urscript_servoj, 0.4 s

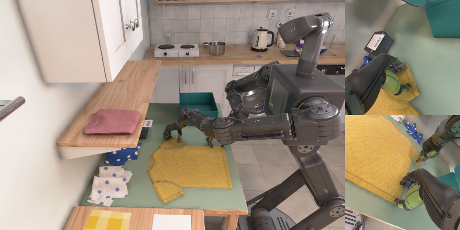R joints 37 48 -86 139 3 -93 88, 307 -140 838, 0 -1 -100, 100 -2 0, 44, tips 15 17 124, 21 76 125, 4 76 126, -13 77 122, -28 79 109. L joints 70 -15 -97 46 51 -45 43, 541 -203 836, 1 1 -100, -82 57 0, 43, tips 15 -17 125, 21 -76 125, 4 -75 125, -13 -77 122, -27 -79 109. Torso joints 457. Base. Camera 489 863 1625, 5 -86 -51, -100 -4 -3
servoj([0.6483, 0.8337, -1.4923, 2.4275, 0.0540, -1.6215, 1.5293]) # right
rq_move(139) # right
set_thumb([0.015, 0.017, 0.124]) # right
set_index([0.021, 0.076, 0.125]) # right
set_middle([0.004, 0.076, 0.126]) # right
set_ring([-0.013, 0.077, 0.122]) # right
set_little([-0.028, 0.079, 0.109]) # right
servoj([1.2201, -0.2701, -1.6956, 0.8046, 0.8961, -0.7926, 0.7436]) # left
rq_move(140) # left
set_thumb([0.015, -0.017, 0.125]) # left
set_index([0.021, -0.076, 0.125]) # left
set_middle([0.004, -0.075, 0.125]) # left
set_ring([-0.013, -0.077, 0.122]) # left
set_little([-0.027, -0.079, 0.109]) # left
set_torso([0.457])
set_base([0.000, 0.000, 0.0000])

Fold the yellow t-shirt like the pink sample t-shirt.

servoj([0.6405, 0.8332, -1.4962, 2.4133, 0.0436, -1.6075, 1.5317]) # right
rq_move(138) # right
set_middle([0.004, 0.077, 0.126]) # right
set_ring([-0.013, 0.078, 0.122]) # right
set_little([-0.027, 0.078, 0.109]) # right
servoj([1.2120, -0.2757, -1.6966, 0.7880, 0.8982, -0.7848, 0.7345]) # left
rq_move(138) # left
set_thumb([0.015, -0.018, 0.125]) # left
set_middle([0.003, -0.077, 0.125]) # left
set_little([-0.027, -0.078, 0.109]) # left
set_base([0.000, 0.000, 0.0001])
